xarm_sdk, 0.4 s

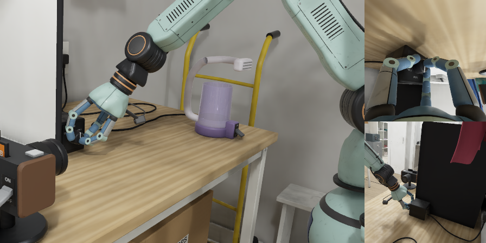R 524 305 39, 37 41 -84, -46 86 22, 17, tips 0 -21 145, 5 2 139, -18 15 147. Camera -128 944 339, 50 -83 -26, -84 -53 9
arm.set_servo_cartesian([523.8, 304.7, 39.4, 165.2, 30.2, -159.7])
arm.set_gripper_position(101)
arm.move_thumb(0.0, -20.6, 145.4)
arm.move_index(4.5, 2.4, 138.7)
arm.move_middle(-18.4, 14.9, 146.6)

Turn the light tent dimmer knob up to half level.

arm.set_servo_cartesian([518.9, 305.8, 41.3, 165.1, 30.2, -159.6])
arm.set_gripper_position(90)
arm.move_thumb(0.0, -21.7, 145.5)
arm.move_index(5.5, 3.4, 138.7)
arm.move_middle(-19.3, 15.0, 146.6)
